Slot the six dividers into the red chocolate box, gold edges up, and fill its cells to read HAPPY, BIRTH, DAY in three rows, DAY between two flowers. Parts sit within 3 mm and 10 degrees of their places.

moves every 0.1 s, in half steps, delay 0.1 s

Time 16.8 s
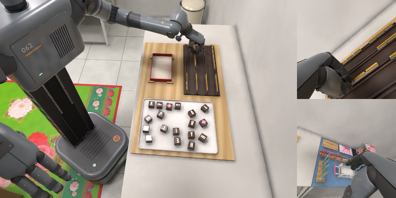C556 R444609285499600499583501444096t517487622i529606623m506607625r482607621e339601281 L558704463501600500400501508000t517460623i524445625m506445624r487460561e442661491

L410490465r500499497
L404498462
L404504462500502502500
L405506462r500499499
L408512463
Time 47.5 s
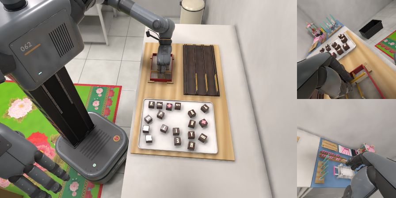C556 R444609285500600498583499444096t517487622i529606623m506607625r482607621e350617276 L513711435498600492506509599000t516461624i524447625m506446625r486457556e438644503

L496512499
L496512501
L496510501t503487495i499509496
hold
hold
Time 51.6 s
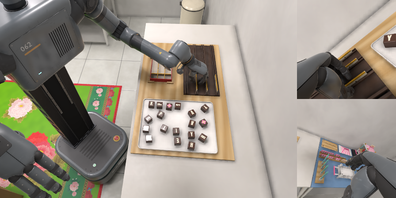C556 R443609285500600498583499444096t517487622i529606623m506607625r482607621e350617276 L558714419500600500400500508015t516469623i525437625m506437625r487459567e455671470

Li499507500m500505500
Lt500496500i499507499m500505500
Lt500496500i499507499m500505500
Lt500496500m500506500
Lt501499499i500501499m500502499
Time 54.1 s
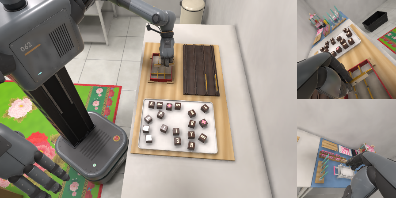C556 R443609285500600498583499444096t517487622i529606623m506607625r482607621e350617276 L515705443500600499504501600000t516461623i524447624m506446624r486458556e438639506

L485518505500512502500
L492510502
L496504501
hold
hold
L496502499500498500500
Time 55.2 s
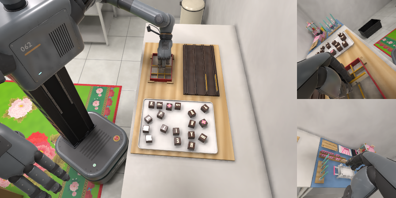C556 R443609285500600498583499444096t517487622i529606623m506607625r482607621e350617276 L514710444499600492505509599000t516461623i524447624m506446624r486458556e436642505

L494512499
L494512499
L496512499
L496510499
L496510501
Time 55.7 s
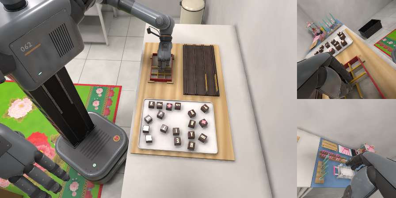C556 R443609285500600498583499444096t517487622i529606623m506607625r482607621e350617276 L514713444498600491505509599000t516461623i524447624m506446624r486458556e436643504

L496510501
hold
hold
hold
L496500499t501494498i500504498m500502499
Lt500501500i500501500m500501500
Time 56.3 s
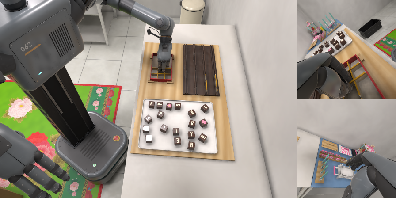C556 R443609285500600498583499444096t517487622i529606623m506607625r482607621e350617276 L514714444498600491505509599000t516462623i524447624m506446624r486458556e437643504

Li500499500m500499500
Lt500501500i500498500m500498500
Lt500501500i500497500m500497500
Lt500502500i500497500m500497500
Lt500506500i501492500m500492500r500501504
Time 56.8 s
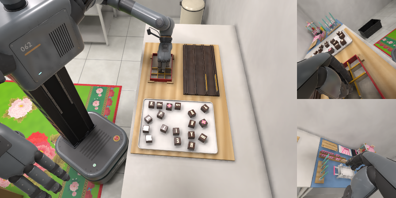C556 R443609285500600498583499444096t517487622i529606623m506607625r482607621e350617276 L514714444498600491505509599004t516464623i524444625m506444624r486458556e437643504

Lr500502506
Lr500502507
Lt501502500m500497501r500501506
Lr500500504
hold
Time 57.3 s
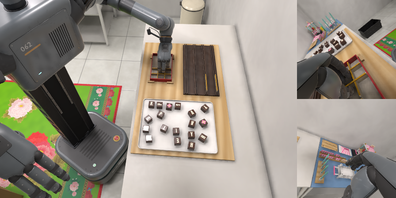C556 R443609285500600498583499444096t517487622i529606623m506607625r482607621e350617276 L514714444498600491505509599017t517470623i525437625m506436625r487460565e437643504

L496498499r500500501
L496490499r500500501
L503474497500494500500
L514456491502486500500m500501500
L535452480502470500500
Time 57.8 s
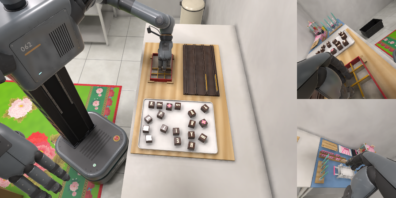C556 R443609285500600498583499444096t517487622i529606623m506607625r482607621e350617276 L516708443499600492500508600017t517470623i525437625m506436625r487460567e436642505

L561462468504448499500
L581476458504432499500
L588490454504426499500
L592498453504424499500
L594500451504422499500
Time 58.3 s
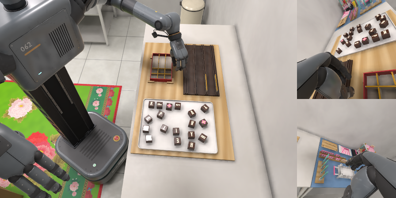C556 R443609285500600498583499444096t517487622i529606623m506607625r482607621e350617276 L538702433501600496444504583017t517470623i525437625m506436625r487460567e445645501

L594502451504422499500e573572422
L594502451504424499500e577576403
L592504451504424501500
L586510454504428501500
L567516461502442500500
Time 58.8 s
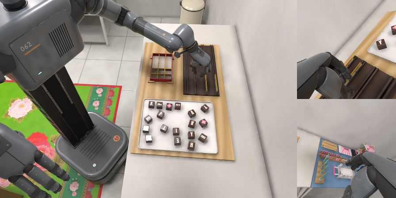C556 R443609285500600498583499444096t517487622i529606623m506607625r482607621e350617277 L564703421500600499404500527017t517470623i525437625m506436625r487460567e462663478

L541522472502462500500
L519520485502480500500
L503514495502492500500
L496508499
hold
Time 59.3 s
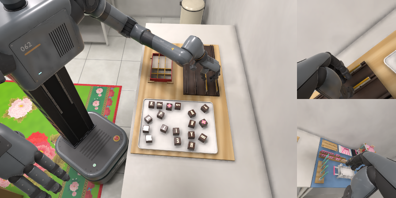C556 R443609285500600498583499444096t517487622i529606623m506607625r482607621e350617277 L570707417500600500400500508017t517470623i525437625m506436625r487460567e467666468

hold
hold
hold
L494506501
L494512501
L494522501
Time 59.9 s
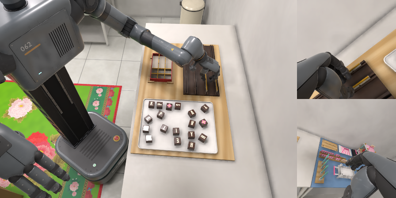C556 R443609285500600498583499444096t517487622i529606623m506607625r482607621e350617277 L570709417500600500400500508017t517470623i525437625m506436625r487460567e467666469

L494528501
L494526501
L496516499
hold
hold
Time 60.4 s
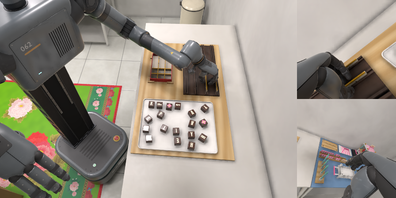C556 R443609285500600498583499444096t517487622i529606623m506607625r482607621e350617277 L570714417500600500400500508017t517470623i525437625m506436625r487460567e466667468

L496500499
hold
Lt500499501i500503500m500503500
Lt500497501i500505500m500505500
Lt500496500m500506500
Lt500494500i500505500m500506500
Lt500494500i500505500m500506500
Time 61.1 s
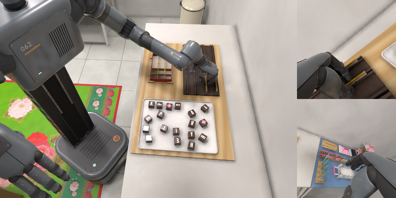C556 R443609285500600498583499444096t517487622i529606623m506607625r482607621e350617277 L570714417500600500400500508006t517465624i524443625m506443625r487460567e466667468

Lt500495500i500505500m500506500
Lt500494500i500505500m500501499
L494498499t500497499i500501499m500503498
L494494499t501493497i500503498m500506497r500500499
L496488499t501489495i500506497m500508496r500500497
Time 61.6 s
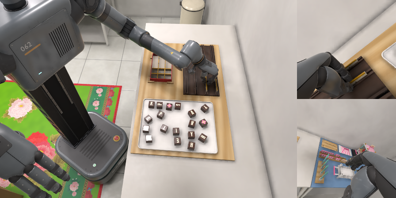C556 R443609285500600498583499444096t517487622i529606623m506607625r482607621e350617277 L570713417500600500400500508000t517462624i524445624m506445625r487460566e466667468

L496478499500502500500t501487495i499507498m500507497
L487462505500508500500r500500497
L472452514500518500500r500500497
L448460532500540500500r500500497
L424474545500560500500m500505498r500500497
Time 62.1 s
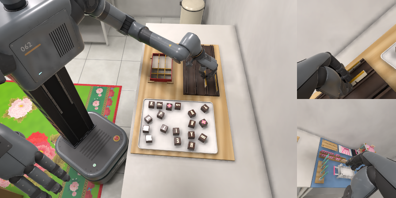C556 R444609284500600498583499444096t517487622i529606623m506607625r482607621e350617277 L565704421500600500403500524000t517461623i524446625m506447624r487460561e462663477

L408488555500572500500
L401498561500578500500r500499497
L399502561500580502500
L398502559498580502500
L398500559498580502500t502488496i499507497r500499499e474442541
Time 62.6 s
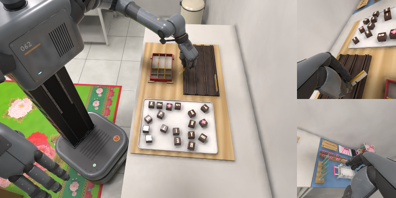C556 R444609285500600498583499444096t517487622i529606623m506607625r482607621e350617276 L537702439500600500448500585000t517461623i524446625m506447625r487459558e446644502

L398502559498578502500e479466523
L400508559498576502500
L410516555498572502500
L433524541498554502500
L457528526498532502500
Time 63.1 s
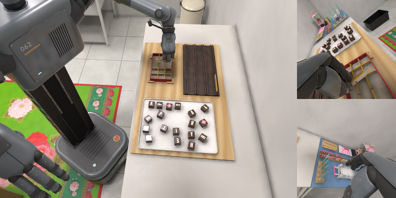C556 R443609285500600498583499444096t517487622i529606623m506607625r482607621e350617276 L516705452501600498505502600000t517461623i524446624m506447625r487458557e436637507

L476522513501516504500
L491514504
L496506501
hold
hold
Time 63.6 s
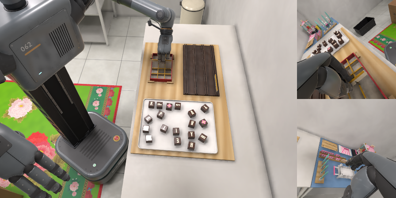C556 R443609285500600498583499444096t517487622i529606623m506607625r482607621e350617276 L514708453499600499509501600000t517461623i524446624m506447625r487458557e436637507

hold
L496504501495502497500
L495508503484504493500
L495512503482504494500
L494512501489504496500
L496512499
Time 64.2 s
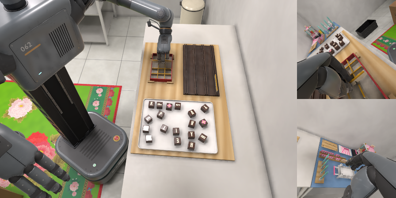C556 R443609285500600498583499444096t517487622i529606623m506607625r482607621e350617276 L514709453503599489512510599000t517461623i524446624m506447625r487458557e433641505

L496512499
L496512499
L496512499
L496512501
L496510501
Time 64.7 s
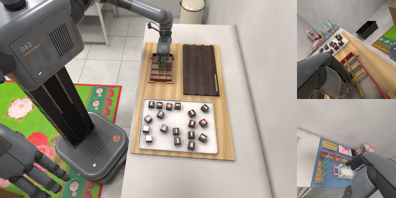C556 R443609285500600498583499444096t517487622i529606623m506607625r482607621e350617276 L514713453503599488513511599000t517461623i524446624m506447625r487458557e434642505

L496508499
L496506499
hold
hold
Lt501489496m500504498r500499499
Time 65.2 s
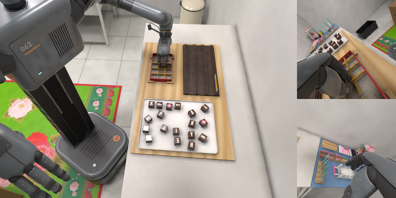C556 R443609285500600498583499444096t517487622i529606623m506607625r482607621e350617276 L514714453503599488513511599000t517461623i524446624m506447625r487458557e434642504

Lt501495498i500503499m500502499
Lt500501500i500499500m500499500r500501500
Lt500501500r500501501
L496494499t500501500i500498500m500498500
L498482498500498500500t500502500i500498500m500498500
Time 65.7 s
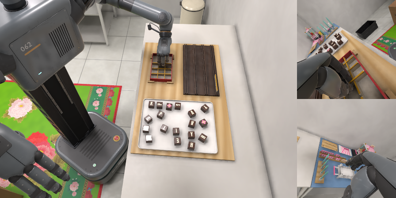C556 R443609285500600498583499444096t517487622i529606623m506607625r482607621e350617276 L514713453503599489513511599002t517463623i524444625m506445625r487458557e434642505

L507464492500492500500t500504500i500496500m500496500
L521450485502482500500t500507500i501493500m500492500r500501504
L548454469502464502500t500505500r500502506e544498494
L572468455502446502500r500502506e559504489
L587486448504438501500i500498500r500500505
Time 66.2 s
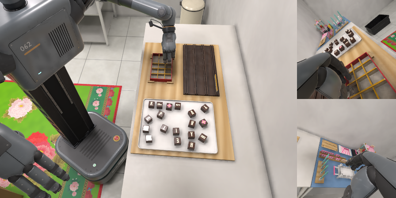C556 R443609285500600498583499444096t517487622i529606623m506607625r482607621e350617277 L525703447504600491487509599016t517469623i525437625m506437625r487460563e438640505

L593496447504434501500
L595498446504434501500r500500502
L595500446504432501500
L596500444504432499500r500500501e582554437
L596500444502432500500
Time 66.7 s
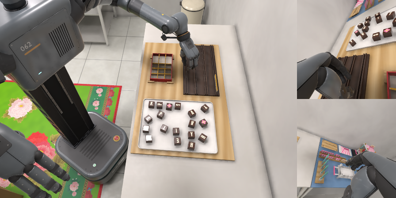C556 R443609285500600498583499444096t517487622i529606623m506607625r482607621e350617277 L552703433504600498432504573017t517470623i525436625m506436625r487460566e454647497

L594500444502432502500
L594502444502432502500
L590506445500436502500
L581512449500442502500
L559518460502456502500
